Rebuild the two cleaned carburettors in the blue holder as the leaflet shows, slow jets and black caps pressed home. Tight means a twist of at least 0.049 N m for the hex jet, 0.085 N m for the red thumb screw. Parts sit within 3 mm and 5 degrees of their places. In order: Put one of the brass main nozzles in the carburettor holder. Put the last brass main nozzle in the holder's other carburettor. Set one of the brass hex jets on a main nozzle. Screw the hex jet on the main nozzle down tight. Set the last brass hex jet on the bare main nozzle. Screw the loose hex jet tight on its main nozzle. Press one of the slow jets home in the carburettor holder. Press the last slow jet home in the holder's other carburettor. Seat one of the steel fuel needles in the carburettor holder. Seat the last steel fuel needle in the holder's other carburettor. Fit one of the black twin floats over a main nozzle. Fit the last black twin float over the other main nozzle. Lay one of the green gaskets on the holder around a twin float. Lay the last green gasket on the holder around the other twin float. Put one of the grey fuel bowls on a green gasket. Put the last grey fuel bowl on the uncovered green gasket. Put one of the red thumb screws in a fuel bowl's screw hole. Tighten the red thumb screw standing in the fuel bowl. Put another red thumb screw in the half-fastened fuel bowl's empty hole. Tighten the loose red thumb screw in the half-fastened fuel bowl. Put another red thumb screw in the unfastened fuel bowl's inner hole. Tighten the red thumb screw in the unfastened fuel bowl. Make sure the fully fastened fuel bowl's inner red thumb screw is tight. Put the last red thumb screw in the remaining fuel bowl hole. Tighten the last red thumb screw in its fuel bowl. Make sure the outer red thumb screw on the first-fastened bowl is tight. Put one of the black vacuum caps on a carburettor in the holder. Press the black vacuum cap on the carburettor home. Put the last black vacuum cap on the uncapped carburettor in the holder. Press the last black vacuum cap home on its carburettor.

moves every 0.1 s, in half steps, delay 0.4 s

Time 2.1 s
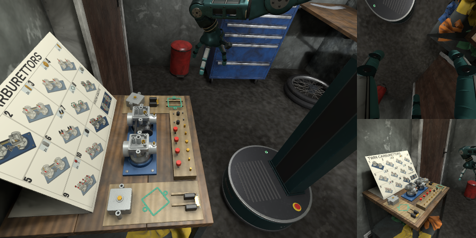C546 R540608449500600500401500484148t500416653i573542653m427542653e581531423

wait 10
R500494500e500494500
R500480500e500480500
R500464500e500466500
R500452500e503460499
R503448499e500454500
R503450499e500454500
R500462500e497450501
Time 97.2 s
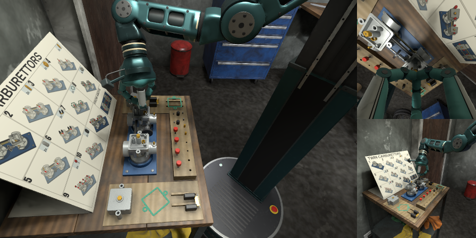C546 R478597359500600499457500590000t500493636i506504636m494504636e535529366

R502520501498630499500t500512493i484491488m516491488
R502520501500632500500
R503520499500630500500
R501520498500628500500t500512492
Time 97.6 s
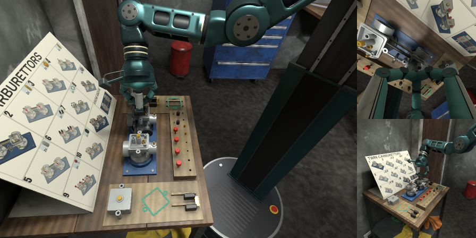C546 R478598360500600501506499600000t500493634i506504634m493504634e543537366

R501518498498622499500
R499504497500582500500
R499488497500532500500t500512492m516491487
R498486499500464500500i484491487
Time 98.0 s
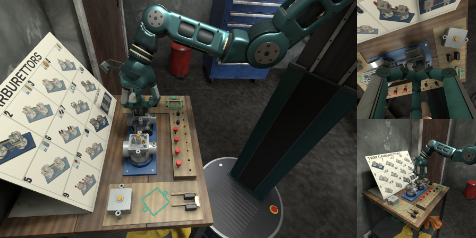C546 R478598360500600501581500558000t500493635i506504634m494504635e557546362

R500490500500410500500t500512491m516491486
R502496501499380502500i484491486
R499496502499374502500
R497498501499374502500
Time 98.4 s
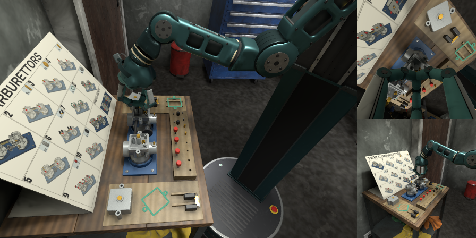C546 R478597359501600500596499529000t500494636i506503635m494504636e560548359

R496500500498372499500
R496500500498372499500
R498500499498378499500t500509494i487493490m513493490
R501514498500418500500t500505496i493496494m507496494
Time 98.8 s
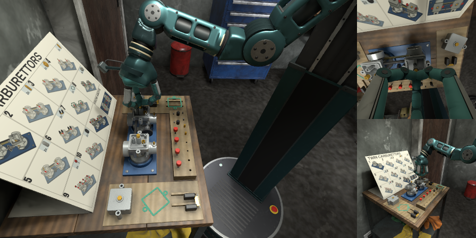C546 R478596360500600501534499594000t500494636i506503636m494504636e549542365

R503530499500470500500t500501499i498499499m502499499
R502528501500538500500t500500499i499499499
R500522500500592500500t500505498i493496496m507496496
R500520500501622498500t500509494i488493490m513493490
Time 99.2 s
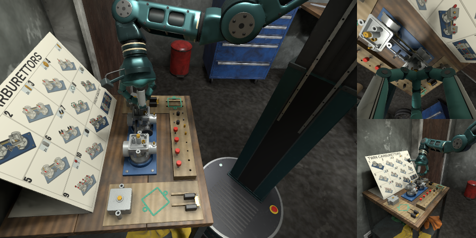C546 R478596360500600500461500592000t500493636i506503636m494503636e537532366

R500520500501630498500t500512492i484491487m516491487
R498520499500632500500
R498520499500632500500t500512493i484491488
R499520502500630500500
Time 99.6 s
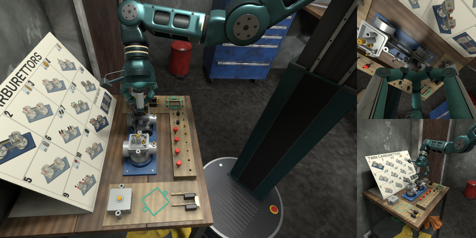C546 R478598360500600500503500600000t500493634i506504634m494504635e543537366

R499520502500624500500
R497520501500586500500
R497520501500540500500
hold
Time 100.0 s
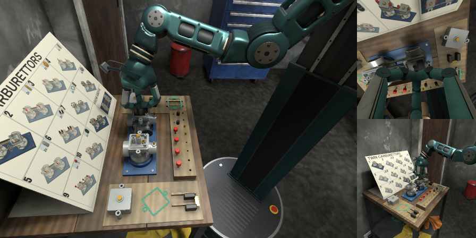C546 R478598359500600500573500568000t500494634i506504634m494504635e554545363

hold
R499504502
R499492502501494498500t500508494i488493490m513493490
R499492502499454497500t500500498i497498496m503498496
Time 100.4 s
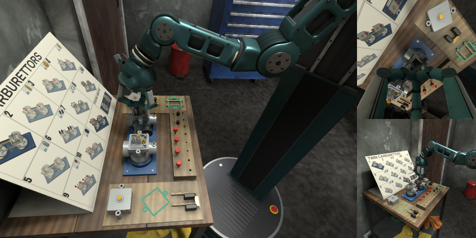C546 R478598359499600500597501526000t500494634i506504634m494504635e560548359

R500492500498410499500t500493500i505503500m495503500
R502498501499382502500t500492501i507504501m493504501
R500500500499376502500
R497504501499376502500
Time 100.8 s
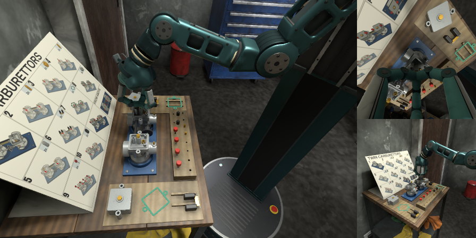C546 R478597359501600501593499537000t500493635i506504635m494504635e559548360

R496504500498376499500
R496506500498376499500
R498504499498382499500
R501506498500424500500
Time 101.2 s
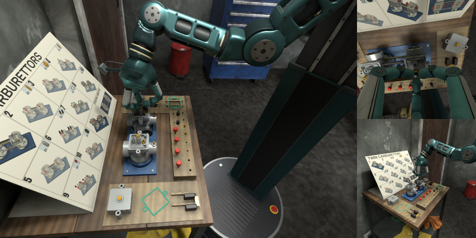C546 R478597359500600501534499594012t500485636i513507636m487507636e549542365

R503506499500468500500
hold
hold
hold
